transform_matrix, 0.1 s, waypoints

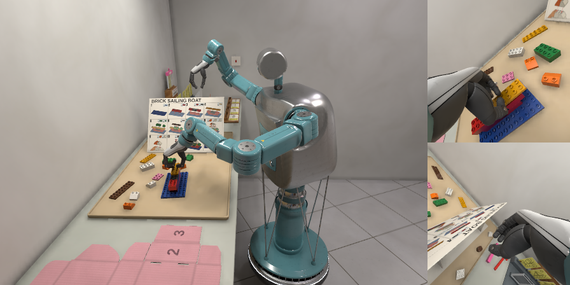R 426 -349 324, -1 0 -100, 99 -14 -1, 16, tips 15 31 124, 21 63 125, 4 62 125. L 605 101 65, -1 -1 -100, -99 16 0, 1, tips 18 -35 106, 19 -58 108, 6 -44 74. Base. Camera 591 1127 617, -14 -91 -40, -98 18 -5
right matrix: 0.139 0.990 -0.005 0.426 0.990 -0.139 0.001 -0.349 0.000 -0.005 -1.000 0.324; gripper: 0.016; thumb: 0.015 0.031 0.124; index: 0.021 0.063 0.125; middle: 0.004 0.062 0.125
left matrix: -0.163 -0.987 -0.006 0.605 -0.987 0.163 -0.006 0.101 0.007 0.005 -1.000 0.065; gripper: 0.001; thumb: 0.018 -0.035 0.106; index: 0.019 -0.058 0.108; middle: 0.006 -0.044 0.074
base: 0.000 0.000 0.000

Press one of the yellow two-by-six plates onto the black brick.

right gripper: 0.017; middle: 0.004 0.063 0.125
left matrix: -0.163 -0.987 -0.009 0.605 -0.986 0.163 -0.014 0.101 0.015 0.006 -1.000 0.061; thumb: 0.018 -0.036 0.104; index: 0.019 -0.053 0.106; middle: 0.006 -0.044 0.073
base: 0.000 0.000 0.001
